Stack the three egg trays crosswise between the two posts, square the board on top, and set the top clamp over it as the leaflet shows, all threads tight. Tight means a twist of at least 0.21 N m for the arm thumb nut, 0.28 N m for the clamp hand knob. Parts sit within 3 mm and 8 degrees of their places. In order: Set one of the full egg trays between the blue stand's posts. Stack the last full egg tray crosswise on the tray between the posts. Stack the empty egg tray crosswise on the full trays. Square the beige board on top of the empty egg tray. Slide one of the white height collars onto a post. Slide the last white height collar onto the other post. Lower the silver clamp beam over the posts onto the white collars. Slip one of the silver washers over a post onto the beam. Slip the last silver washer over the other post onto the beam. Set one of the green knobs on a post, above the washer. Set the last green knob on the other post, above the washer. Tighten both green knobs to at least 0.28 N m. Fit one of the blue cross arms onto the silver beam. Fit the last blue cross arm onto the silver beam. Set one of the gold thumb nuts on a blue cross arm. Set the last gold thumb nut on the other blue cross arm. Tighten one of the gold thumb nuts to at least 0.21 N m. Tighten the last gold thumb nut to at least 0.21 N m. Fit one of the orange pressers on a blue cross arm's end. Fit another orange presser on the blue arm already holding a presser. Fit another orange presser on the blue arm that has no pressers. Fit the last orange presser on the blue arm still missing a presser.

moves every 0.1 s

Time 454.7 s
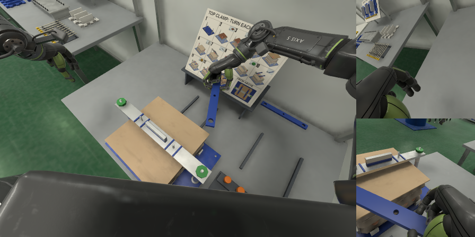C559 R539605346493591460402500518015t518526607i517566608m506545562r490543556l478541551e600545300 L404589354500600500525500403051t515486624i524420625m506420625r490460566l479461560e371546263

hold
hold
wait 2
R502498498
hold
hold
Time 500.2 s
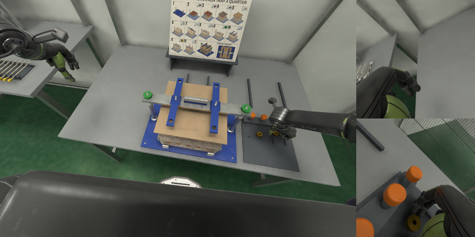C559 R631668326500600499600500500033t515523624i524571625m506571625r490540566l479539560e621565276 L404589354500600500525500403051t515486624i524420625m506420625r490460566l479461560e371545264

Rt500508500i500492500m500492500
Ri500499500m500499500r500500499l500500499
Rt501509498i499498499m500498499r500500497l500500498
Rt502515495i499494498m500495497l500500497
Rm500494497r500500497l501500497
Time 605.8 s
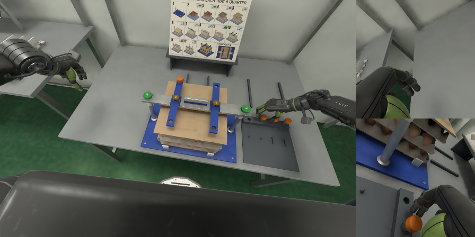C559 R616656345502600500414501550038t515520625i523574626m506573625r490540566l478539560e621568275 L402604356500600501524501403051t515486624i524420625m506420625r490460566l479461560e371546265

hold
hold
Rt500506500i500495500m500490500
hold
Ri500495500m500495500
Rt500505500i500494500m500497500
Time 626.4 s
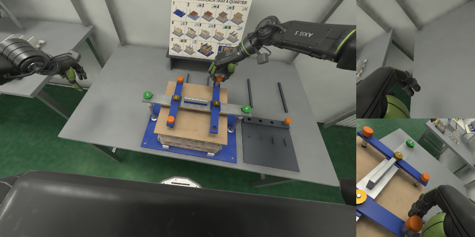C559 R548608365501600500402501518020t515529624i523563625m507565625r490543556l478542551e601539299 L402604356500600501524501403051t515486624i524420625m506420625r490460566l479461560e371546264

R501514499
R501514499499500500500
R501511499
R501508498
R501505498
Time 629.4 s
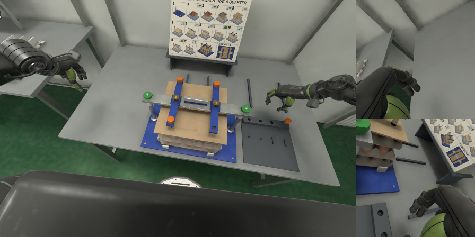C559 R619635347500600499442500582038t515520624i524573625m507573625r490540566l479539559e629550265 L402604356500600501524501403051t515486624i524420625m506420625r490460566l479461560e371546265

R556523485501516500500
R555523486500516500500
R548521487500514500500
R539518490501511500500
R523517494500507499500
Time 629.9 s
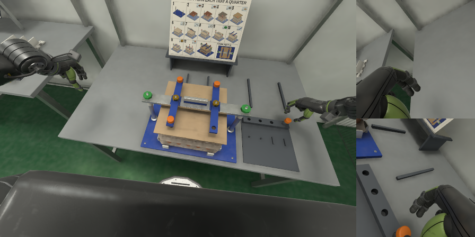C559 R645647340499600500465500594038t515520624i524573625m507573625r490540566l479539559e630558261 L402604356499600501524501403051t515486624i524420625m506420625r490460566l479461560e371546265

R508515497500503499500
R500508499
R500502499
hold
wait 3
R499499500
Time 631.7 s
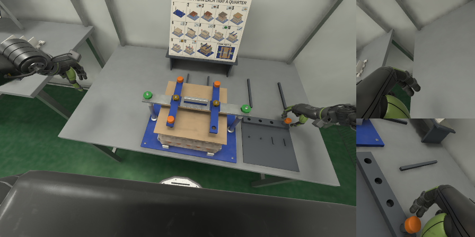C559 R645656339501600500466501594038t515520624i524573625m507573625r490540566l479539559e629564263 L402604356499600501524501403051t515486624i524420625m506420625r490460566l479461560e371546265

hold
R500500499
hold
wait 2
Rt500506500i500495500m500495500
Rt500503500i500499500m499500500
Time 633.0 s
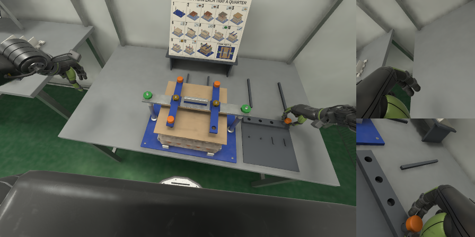C559 R645656339501600500466500594023t515528624i524566626m506567625r490540566l478539560e628565263 L402604356499600501524501403051t515486624i524420625m506420625r490460566l479461560e371546265

Rt501507498i500497499m500497499r500500499l501500499
Rt501514496i499494498m500495498r500500497l501500497
Rt502520493i499492497m500492496
Rt501518494r500500497l501500497
R499497499t501514496i499493498m500492497r500500497l501500497
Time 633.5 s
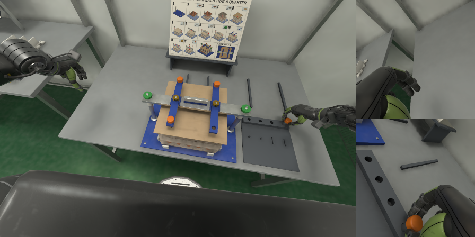C559 R645657339501600500466500594020t515531623i524564625m506567625r490540563l479539557e628565263 L402604356499600501524501403051t515486624i524420625m506420625r490460566l479461560e371546265

R499490499
R500482499r500500497l500500498
R500472500500498500500r500500497l500500498
R500462499500496500500t501515496l500500498
R499449499500493500500t501517495i498491498m499490497r500501497l500501498
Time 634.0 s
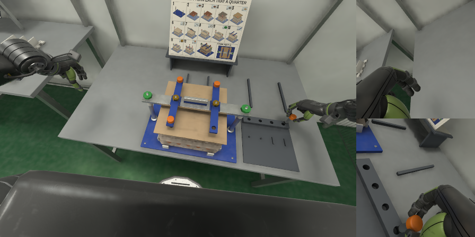C559 R645645339501600500463500593020t515530624i524564625m507566625r491540559l479539553e631558260 L402604356499600501524501403051t515486624i524420625m506420625r490460566l479461560e371546265

R499439499500490500500t502520493i498490497m499489496
R495435498500487500500t502521493r499501498l500501499
R489433496499486500500r499501499l500501499e504475488 Le500501501
R474441493499485500500
R459451490499484500500
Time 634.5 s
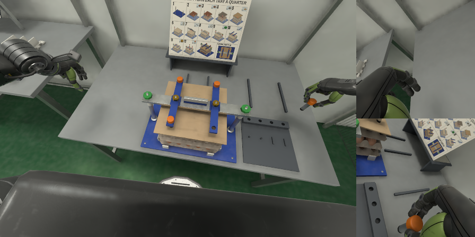C559 R639613338501600500443500582019t515530624i523564625m506566625r490541557l479541552e634545251 L402604356499600501524501403051t515486624i524420625m506420625r490460566l479461560e371547265

R447464487499484500500t501520493r500502499l500501499
R441476486500486500500
R436485485500487500500
R434490485500487501500
R435493485499487501500
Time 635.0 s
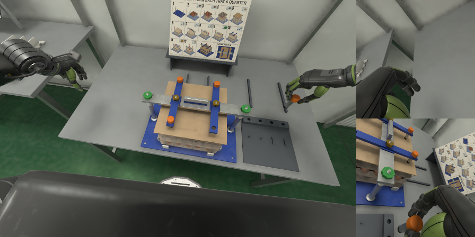C559 R607601331502600500423501564019t515530624i523564625m506566625r490543556l478542551e635543245 L402604356499600501524501403051t515486624i524420625m506420625r490460566l479461560e371546265

R435493485499487501500e498492508
R434493485500487501500
R435493484500488501500
R434493484500488500500
R436493485500488500500e489485531
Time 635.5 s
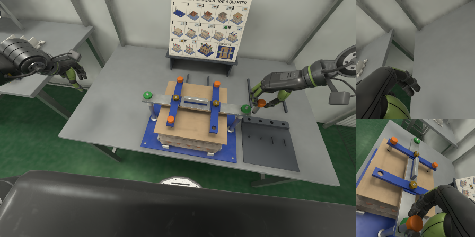C559 R572598324502600500410502544019t515530624i523564625m506566625r490543556l478542551e633539253 L402604356499600501524501403051t515486624i524420625m506420625r490460566l479461560e371546265

R436494485500487501500e486483535
R436496485500487501500e482483539
R442501485499488501500e478485540
R452506488500489501500e478490536
R473512492500492501500e485499524
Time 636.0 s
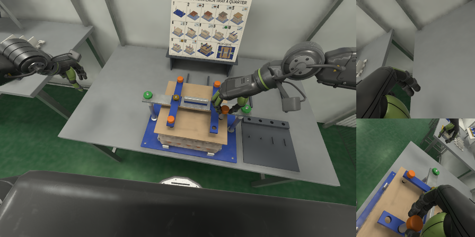C559 R540597316502600500402502522019t515530624i523564625m506566625r490543556l478542551e623530273 L402604356500600501524501403051t515486624i524420625m506420625r490460566l479461560e371546265

R492514497500495501500e495507511
R501510499
hold
hold
R501499499
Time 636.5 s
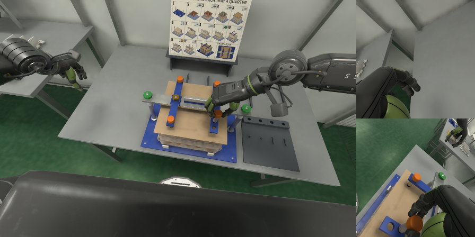C559 R537602316501600500402501518019t515530624i523564625m506566625r490543556l478542551e621532276 L402603356500600501524501403051t515486624i524420625m506420625r490460566l479461560e371546265

R501499498
R501500493500500501500
R502501488
R503502486501500502500
R502502487
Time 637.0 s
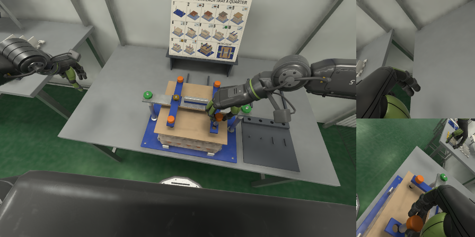C559 R538602312499600500402499518019t515530624i523564625m506566625r490543556l478542551e624533273 L402604356500600501524501403051t515486624i524420625m506420625r490460566l479461560e371546265

R500502492
R499502499
R499503501
R500503501
R501504500
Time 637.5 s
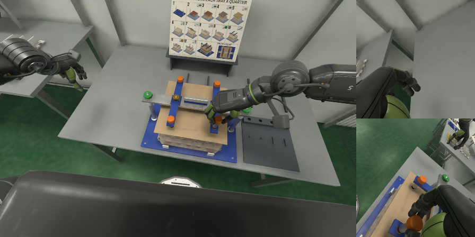C559 R537604311499600501402499517019t515530624i523564625m506566625r490543556l478542551e624533273 L402604356500600501524501403051t515486624i524420625m506420625r490460566l479461560e371546265

R501505499
R501503498
hold
hold
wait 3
R502499499t501519494
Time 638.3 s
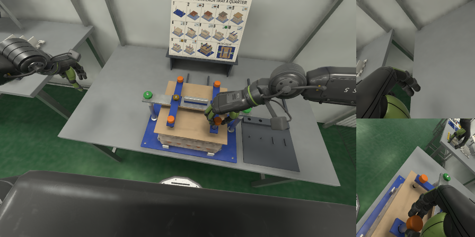C559 R537606311499600501402499517019t515530624i523564625m506566625r490543556l478542551e624534274 L402604356500600501524501403051t515486624i524420625m506420625r490460566l479461560e371546265

hold
hold
hold
R501504498
R500509498
R500512499
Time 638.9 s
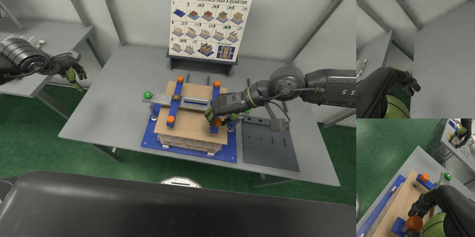C559 R537608311499600501402499517019t515530624i523563625m506566625r490543556l478542551e624535274 L402604356500600501524501403051t515486624i524420625m506420625r490460566l479461560e371546265

R501514499
R501514499500500500500
R500511498
R500508498
R501505499
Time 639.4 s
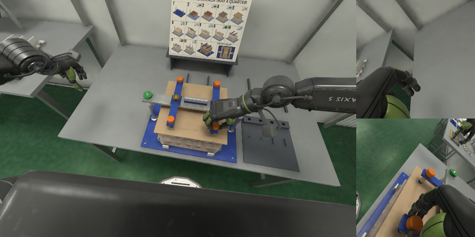C559 R537615311499600500402499518019t515530624i523563625m506566625r490543556l478542551e623538276 L402604356500600501524501403051t515486624i524420625m506420625r490460566l479461560e371546265

R501502499
R501500499
hold
hold
Rt500510497i500496499m500495498
R501499499t500499500i500499500m500499500
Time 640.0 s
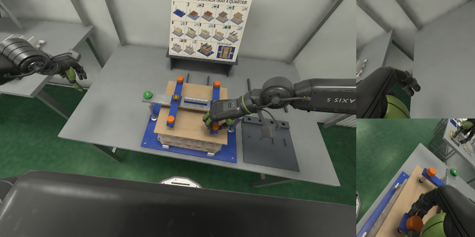C559 R537616311499600500402499518020t515530624i524563625m506566625r490543556l478542551e623538277 L402604356500600501524501403051t515486624i524420625m506420625r490460566l479461560e371546265

Rt500498500i500502500m500502500
R501497499t500496500i500504500m500504500
R501492499t500490500i500511500m500511500r500499502l500499501
R502485499t500486500i500515500m500514500r500497503l501498505
R506476498500501500500t501489500i500511500m500509500r500499505l500499504
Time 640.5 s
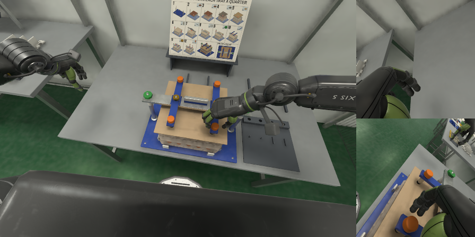C559 R538611311499600500402499518045t514518624i524577625m506579625r490541558l478540553e623537275 L402604356500600501524501403051t515486624i524420625m506420625r490460566l479461560e371546265

R514471497500503500500m500503500r500499503l501498504
R533477495500508500500r500500502l500499505
R551488493499513499500r500500502e525507446
R561493492499515499500r500500502e524515436
R562494492500514500500r500500502e517521435 Le501498501
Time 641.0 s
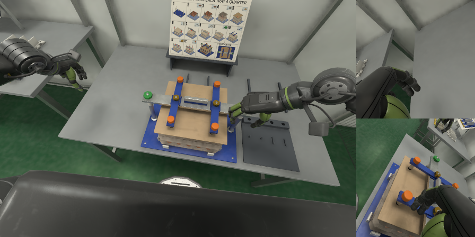C559 R561603308499600500407499537050t515514624i524579625m506580625r490541563l478539559e633539252 L402604356500600501524501403051t515486624i524420625m506420625r490460566l479461560e371546265

R562495493500514500500r500500502
R561494494500515499500r500500502
R554495494499513499500r500500502
R545495494499511499500
R533496496500508499500r500499501
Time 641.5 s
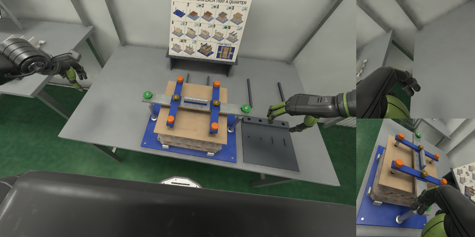C559 R589600305499600500418499558050t515514624i524579625m506580625r490541565l478539559e635552224 L402604356500600501524501403051t515486624i524420625m506420625r490460566l479461560e371546265

R522498498500505499500
R511499499r500500501
hold
hold
hold
hold
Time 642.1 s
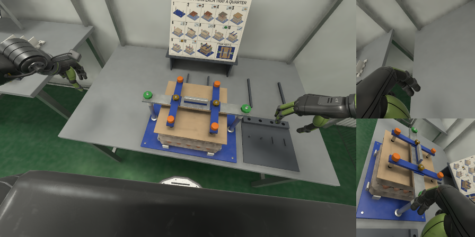C559 R593600305500600500420500560050t515514624i524579625m506580625r490540566l478539559e635553221 L402604356499600501524501403051t515486624i524420625m506420625r490460566l479461560e371546265

hold
hold
hold
R499499500
hold
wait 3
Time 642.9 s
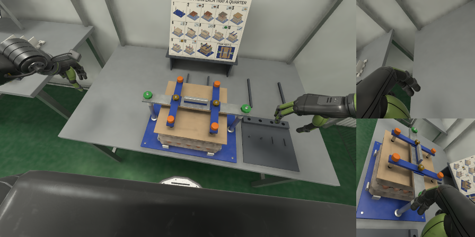C559 R593600305500600500420500560050t515514624i524579625m506580625r490540566l478539559e635553222 L402604356500600501524501403051t515486624i524420625m506420625r490460566l479461560e371546265

hold
hold
hold
hold
hold
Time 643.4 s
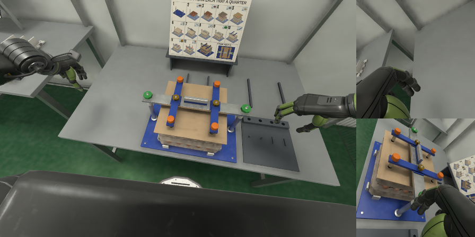C559 R593600305500600500420500560050t515514624i524579625m506580625r490540566l478539559e635553222 L402604356500600501524501403051t515486624i524420625m506420625r490460566l479461560e371546265

done
